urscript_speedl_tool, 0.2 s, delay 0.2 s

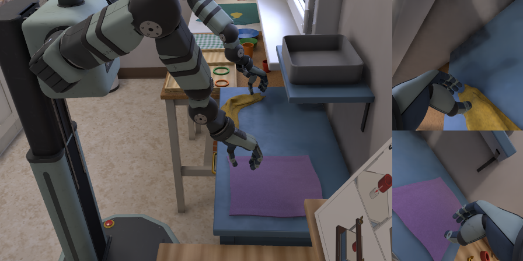R 88 641 788, 1 100 0, 100 -1 3, 30, tips 12 18 104, 18 61 105, 3 61 106, -11 61 102. L 198 722 1322, 0 100 0, -90 0 -43, 36, tips 13 -15 104, 18 -64 105, 3 -64 106, -10 -64 103. Base. Camera 1537, -3 56 83, 100 6 0

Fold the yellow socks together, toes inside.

speedl(in_tool([0.000, 0.000, 0.000, 0.00, 0.00, 0.00]), a=5) # right
rq_move(160) # right
set_thumb([0.000, 0.000, 0.000]) # right
set_index([0.000, 0.000, 0.000]) # right
set_middle([0.000, 0.000, 0.000]) # right
set_ring([0.000, 0.000, 0.000]) # right
speedl(in_tool([0.007, 0.023, 0.027, 0.01, -0.04, -0.04]), a=5) # left
rq_move(123) # left
set_thumb([0.000, 0.007, 0.000]) # left
set_index([0.000, -0.015, 0.000]) # left
set_middle([0.000, -0.015, 0.000]) # left
set_ring([0.000, -0.015, 0.000]) # left
set_base([0.000, 0.000, 0.00])
